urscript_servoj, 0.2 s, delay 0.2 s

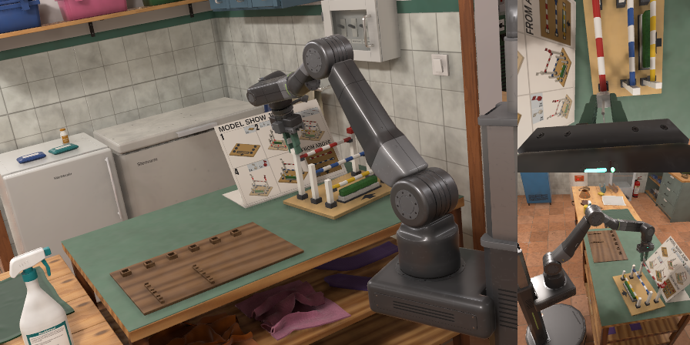R joints 16 48 54 -10 78 -90, 640 -273 187, -4 -17 -98, -97 25 0, 22. Torso joints 470. Base. Camera -603 1297 763, 64 -71 -30, -77 -62 -16
servoj([0.2772, 0.8320, 0.9385, -0.1804, 1.3684, -1.5639])
rq_move(204)
set_torso([0.470])
set_base([0.000, 0.000, 0.0000])

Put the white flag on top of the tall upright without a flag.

rq_move(174)
set_base([0.000, 0.000, -0.0001])
